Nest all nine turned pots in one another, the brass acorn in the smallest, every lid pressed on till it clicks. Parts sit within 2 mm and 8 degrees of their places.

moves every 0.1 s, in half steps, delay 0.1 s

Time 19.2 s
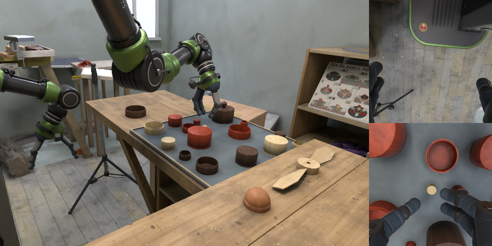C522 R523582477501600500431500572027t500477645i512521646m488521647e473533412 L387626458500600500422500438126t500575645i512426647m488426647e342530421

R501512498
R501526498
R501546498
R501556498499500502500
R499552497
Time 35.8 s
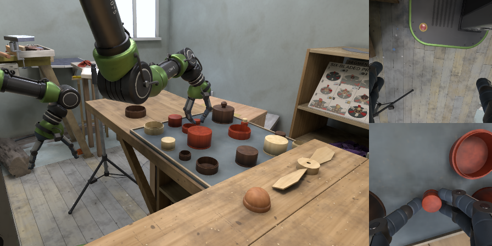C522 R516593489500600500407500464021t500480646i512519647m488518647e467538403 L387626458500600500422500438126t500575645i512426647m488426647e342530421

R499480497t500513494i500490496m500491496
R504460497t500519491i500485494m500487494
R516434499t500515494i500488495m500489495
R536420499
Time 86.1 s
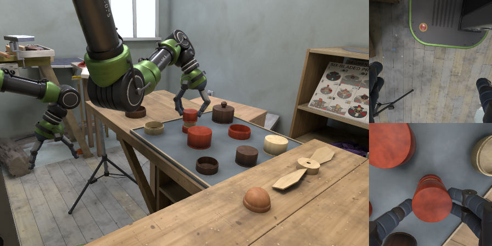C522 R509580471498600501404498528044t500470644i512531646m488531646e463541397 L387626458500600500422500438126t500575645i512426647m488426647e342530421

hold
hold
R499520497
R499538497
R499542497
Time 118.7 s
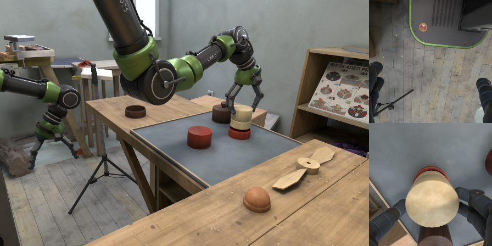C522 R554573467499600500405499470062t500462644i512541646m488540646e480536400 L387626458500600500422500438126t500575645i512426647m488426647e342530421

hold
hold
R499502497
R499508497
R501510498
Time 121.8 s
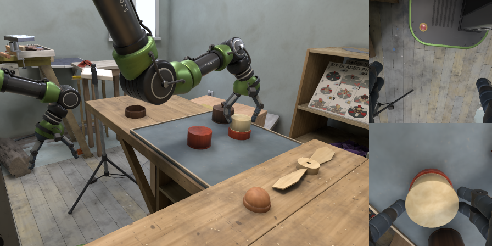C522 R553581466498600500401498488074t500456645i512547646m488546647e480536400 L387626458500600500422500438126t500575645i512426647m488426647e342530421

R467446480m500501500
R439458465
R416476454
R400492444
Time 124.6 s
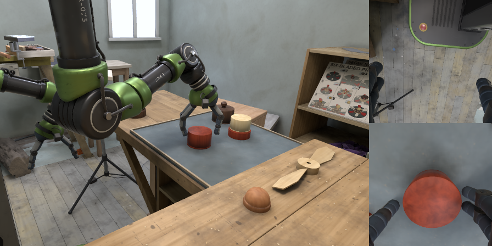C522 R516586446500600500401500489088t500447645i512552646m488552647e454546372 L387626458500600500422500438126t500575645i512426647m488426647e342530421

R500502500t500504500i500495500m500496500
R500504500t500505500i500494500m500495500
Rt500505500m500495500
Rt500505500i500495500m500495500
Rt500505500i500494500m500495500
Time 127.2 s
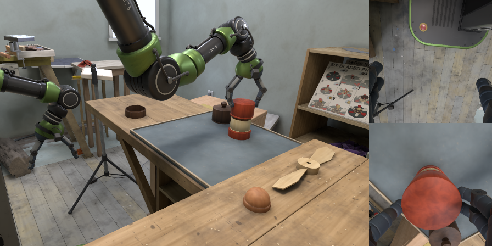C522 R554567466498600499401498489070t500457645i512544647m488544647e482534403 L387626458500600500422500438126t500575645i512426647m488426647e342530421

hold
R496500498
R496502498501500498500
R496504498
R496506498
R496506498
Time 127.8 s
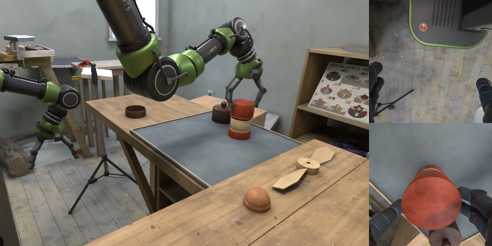C522 R553568466499600500401499489070t500457645i512544647m488544647e482535402 L387626458500600500422500438126t500575645i512426647m488426647e342530421

R498506499
R498506499
R501506498
R499508497
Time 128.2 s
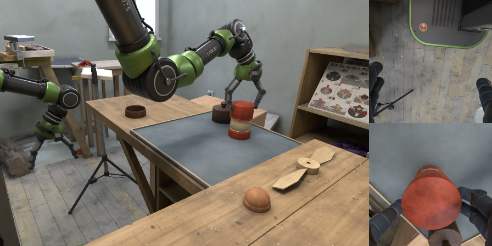C522 R553569466499600500401499489070t500457645i512544647m488544647e481535402 L387626458500600500422500438126t500575645i512426647m488426647e342530421

R499508497
R498508499
hold
hold
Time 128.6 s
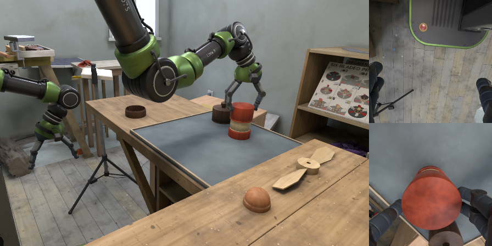C522 R553571466499600500401499489070t500457645i512544647m488544647e481535402 L387626458500600500422500438126t500575645i512426647m488426647e342530421

hold
hold
hold
R499498497
R497498496
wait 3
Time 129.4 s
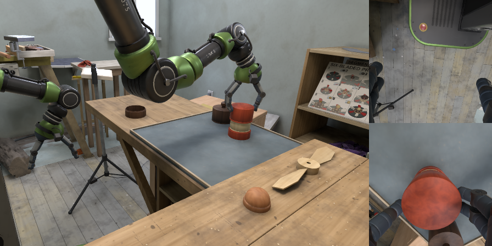C522 R553571466499600500401499489070t500457645i512544647m488544647e481535401 L387626458500600500422500438126t500575645i512426647m488426647e342530421

R498516499
R498534499
R499546497
R499548497
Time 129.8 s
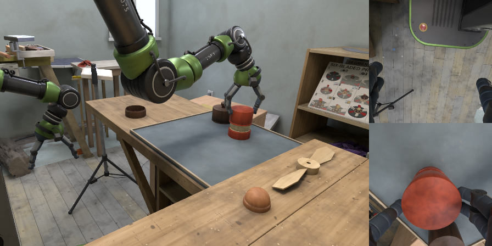C522 R553575466499600500401499489070t500457645i512544647m488544647e481536401 L387626458500600500422500438126t500575645i512426647m488426647e342530421

R499538497
R498526499
R500518500
R498520499
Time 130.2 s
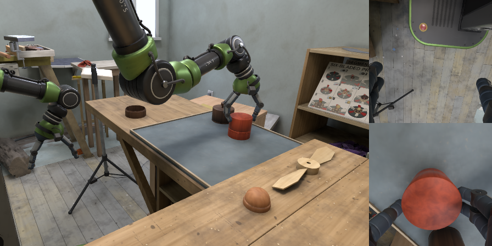C522 R553580466499600500401499489070t500457645i512544646m488544646e480536400 L387626458500600500422500438126t500575645i512426647m488426647e342530421

hold
hold
hold
R496490498
R490464502
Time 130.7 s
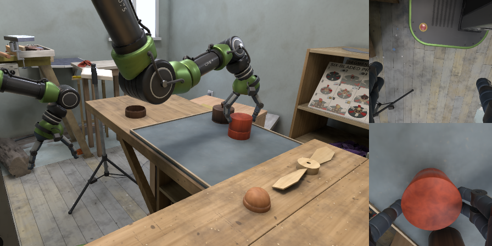C522 R553581466499600500401499489070t500457645i512544646m488544646e480536400 L387626458500600500422500438126t500575645i512426647m488426647e342530421

R465448514i500471495m500471495
R438442528501502498500
R408456541
R391472548500504500500
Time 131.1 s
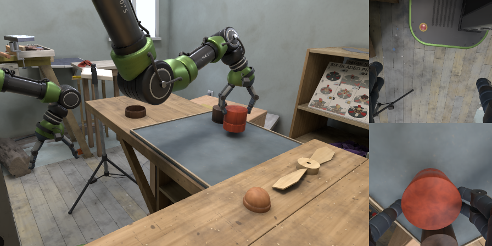C522 R546573469499600500401499490070t500457645i512544646m488544646e478537401 L388626458500600500422500438126t500575645i512426647m488426647e342530421

R385488552499506502500
R382496553499508502500
R384498554500508500500
R382498553500506500500
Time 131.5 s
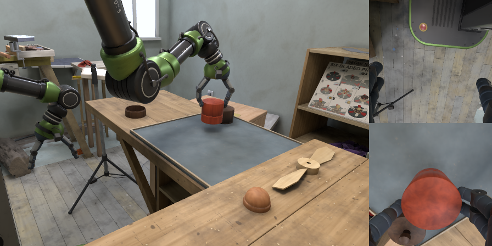C522 R526571479499600500400499493070t500457645i512544646m488544646e471537403 L387626458500600500422500438126t500575645i512426647m488426647e342530421

R382498553500506500500
R382496553499506502500
R382498553499508502500
R382498553
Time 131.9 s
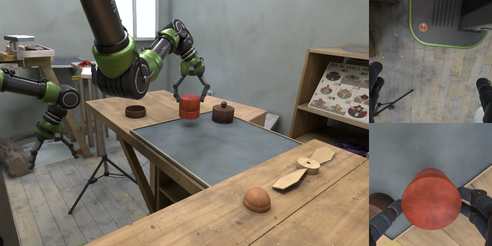C522 R506571489499600500400499497070t500457645i512544646m488544646e465537407 L387626458500600500422500438126t500575645i512426647m488426647e342530421

R382498553500506500500
R382496553500506500500
R383498551502508501500
R383496551
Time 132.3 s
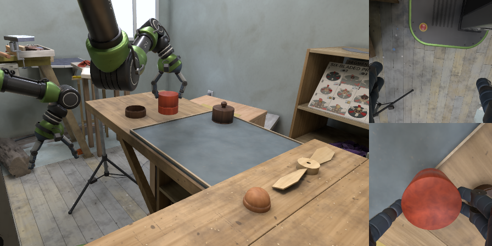C522 R485572498500600499400500502070t500457645i512544646m488544646e458534414 L387626458500600500422500438126t500575645i512426647m488426647e342530421

R383498551502506501500
R385498552499506502500
R394498547
R408498541
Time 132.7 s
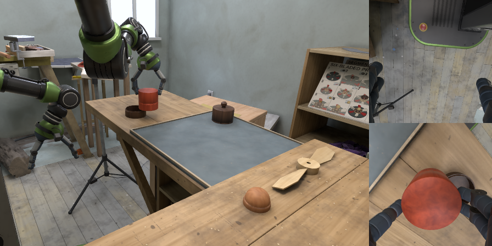C522 R464572508499600499400499506070t500457645i512544646m488544646e451529422 L387626458500600500422500438126t500575645i512426647m488426647e342530421

R432502528502502501500
R454506518
R477506507
R490502502
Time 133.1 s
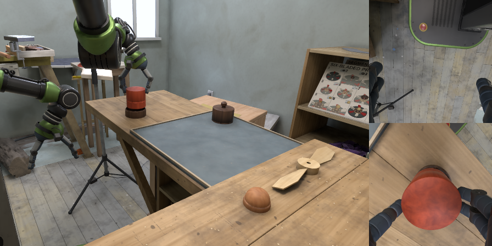C522 R453573513499600500400499507070t500457645i512544646m488544646e446524429 L387626458500600500422500438126t500575645i512426647m488426647e342530422

hold
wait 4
R502498496
hold
hold
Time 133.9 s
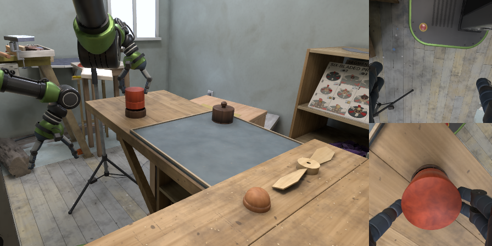C522 R452573514499600500400499507070t500457645i512544646m488544646e445524429 L387626458500600500422500438126t500575645i512426647m488426647e342530421

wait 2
R501500498
R501504498
R501508498
R499508497
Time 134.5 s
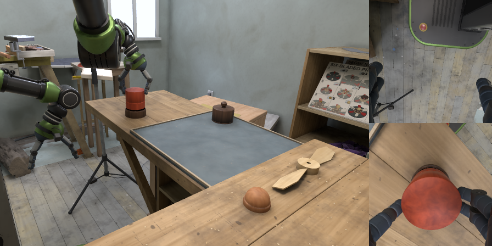C522 R452574514499600500400499507070t500457645i512544646m488544646e445524429 L387626458500600500422500438126t500575645i512426647m488426647e342530421

R499506497500494500500
R499506497500488500500
R499506497500484500500
R501506498500482500500
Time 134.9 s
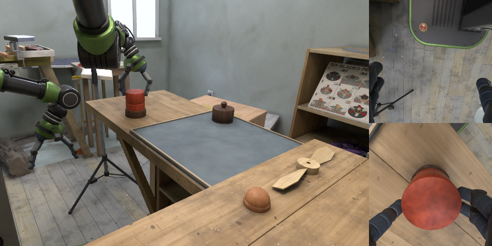C522 R452576514499600500400499502070t500457645i512544646m488544646e445524429 L387626458500600500422500438126t500575645i512426647m488426647e342530421

R501506498500482500500
R501508498500480500500
R499510497500486500500
R499510497
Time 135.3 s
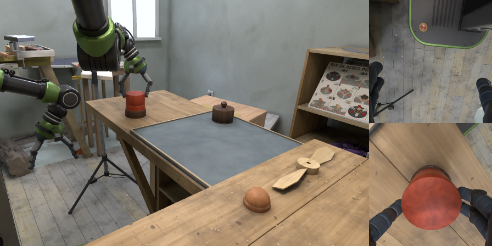C522 R452577514499600499400499491070t500457645i512544646m488544646e445525427 L387626458500600500422500438126t500575645i512426647m488426647e342530421

R499510497
R501510498
R501510498
R501508498
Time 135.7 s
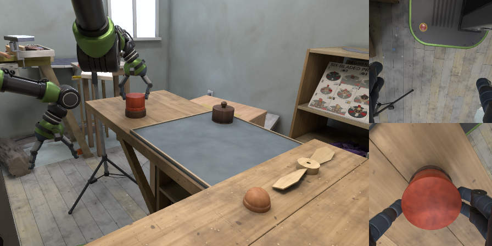C522 R452580514499600499401499489070t500457645i512544646m488544646e445526427 L387626458500600500422500438126t500575645i512426647m488426647e342530421

R501508498
R500508500
hold
hold
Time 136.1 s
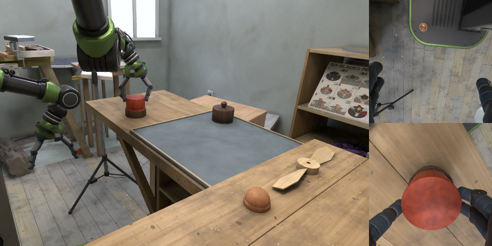C522 R452581514499600499401499489070t500457645i512544646m488544646e445526427 L387626458500600500422500438126t500575645i512426647m488426647e342530421

hold
hold
R499498497500498500500t500527495i500477497m500478497
Rt500509500i500492500m500492500
R500498496500498500500t500499500i500501500m500501500
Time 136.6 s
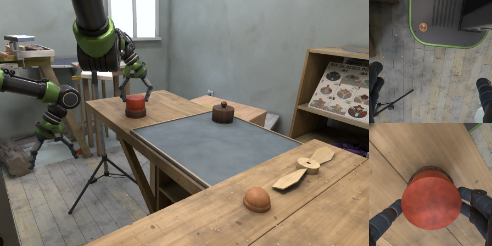C522 R452582514499600499401499489071t500457645i512544646m488544646e445526427 L387626458500600500422500438126t500575645i512426647m488426647e342530421

Rt500498500i500502500m500502500
Rt500497500i500503500m500503500
R501496498t500497500i500504500m500504500
R501482498t500488500i500511500m500512500
R504464497500502500500t500489500i500509500m500509500
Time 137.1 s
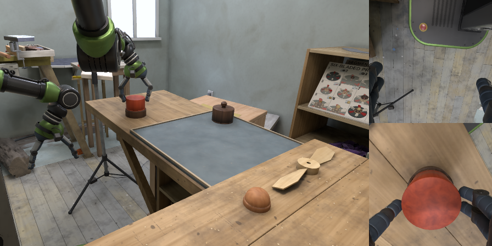C522 R452582514499600499401499488079t500452645i512548647m488548647e445526427 L387626458500600500422500438126t500575645i512426647m488426647e342530421

R516446494t500492500i500506500
R537438493
R571452489
R600472485
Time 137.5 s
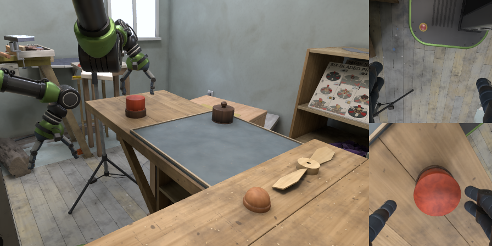C522 R456573514499600499401499489096t500443645i512556647m488556647e446526427 L387626458500600500422500438126t500575645i512426647m488426647e342530421

R620490484
R625496484
R626498482501500498500
R626498482
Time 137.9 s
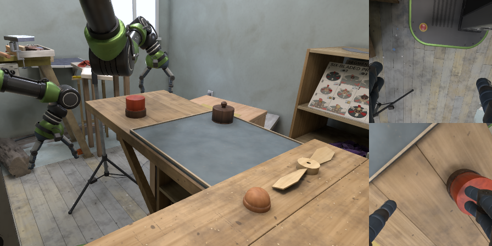C522 R477571511498600499401498489096t500443645i512556647m488556647e454527425 L387626458500600500422500438126t500575645i512426647m488426647e342530421

R626498482
R626500482
R626498482
R626498482
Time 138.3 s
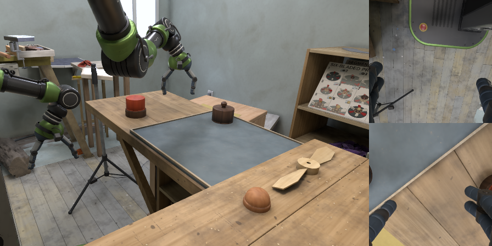C522 R499571508499600499401499489096t500443645i512556647m488556647e463528424 L387626458500600500422500438126t500575645i512426647m488426647e342530421

R625496484
R625498484504500497500
R625502484
R623506483
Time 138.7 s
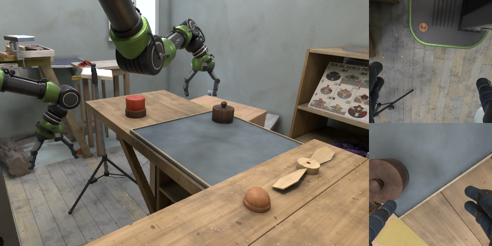C522 R522571506499600500401499489096t500443645i512556647m488556647e472525424 L387626458500600500422500438126t500575645i512426647m488426647e342530421

R610516483
R591528485
R560534491
R534532494
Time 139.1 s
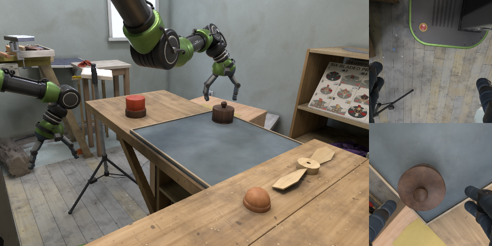C522 R540575504499600500401499489096t500443645i512556647m488556647e482521425 L387626458500600500422500438126t500575645i512426647m488426647e342530421

R512520497
hold
hold
hold
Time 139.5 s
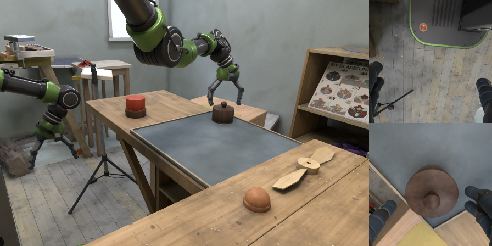C522 R543578503500600500401500489096t500443645i512556647m488556647e484520426 L387626458500600500422500438126t500575645i512426647m488426647e342530421

R499514497
R499530497
R499538497
R498532499
R498520499
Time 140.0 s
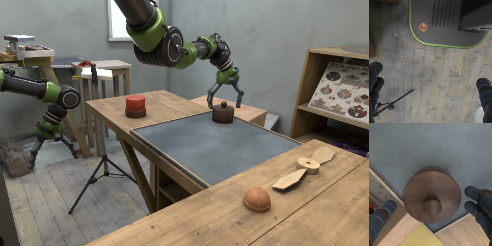C522 R543582503500600500401500489096t500443645i512556647m488556647e484520426 L387626458500600500422500438126t500575645i512426647m488426647e342530421

hold
hold
hold
R499500497t500505501i500496500m500496500
R499502497t500506501m500495500
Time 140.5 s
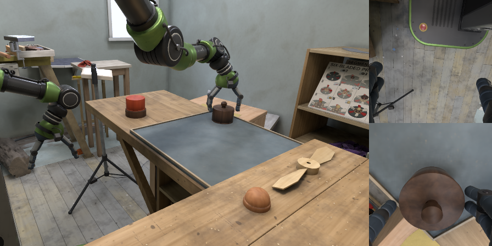C522 R543585503500600500401500489096t500443645i512556647m488556647e484519426 L387626458500600500422500438126t500575645i512426647m488426647e342530421

Rt500506500i500496500m500495500
Rt500504500i500495500m500495500
Rt500504500m500495500
Rt500505500i500495500m500495500
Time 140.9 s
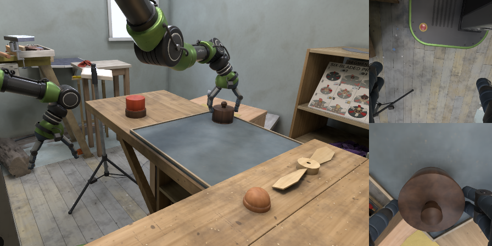C522 R543585503500600500401500489085t500449646i512551647m488551647e484519426 L387626458500600500422500438126t500575645i512426647m488426647e342530421

Rt500501500i500499500m500499500
R501496498t500513499i500490500m500490500
R498482499t500527497i500480499m500479499
R494462499t500537493i500472497m500471497
R480440500i500472497
R462426502t500536492i500469496m500469496
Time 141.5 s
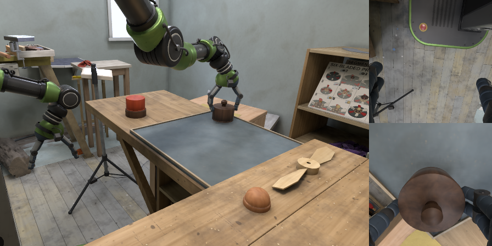C522 R543583503500600500401500489080t500452645i512549647m488549646e484520426 L387626458500600500422500438126t500575645i512426647m488426647e342530421

R431426505
R407434509
R391450511497500501500
R382464511
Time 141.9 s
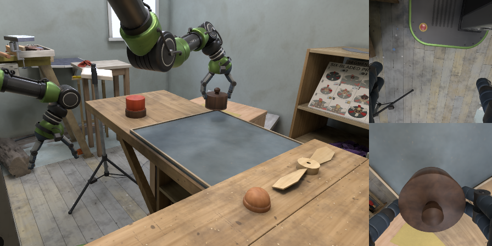C522 R533571505500600501401501489079t500453645i512549647m488549646e478523424 L387626458500600500422500438126t500575645i512426647m488426647e342530421

R377476513
R377484513499500502500
R377490513
R377494513
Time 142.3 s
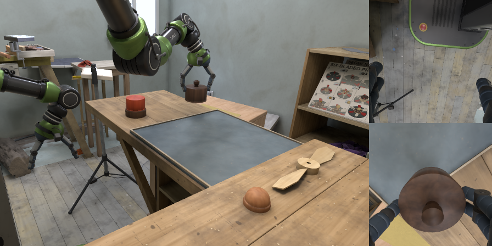C522 R512566507500600500401500489079t500453645i512549647m488549646e469526424 L387626458500600500422500438126t500575645i512426647m488426647e342530421

R377496513
R377498513501500503500
R375500512
R376500510
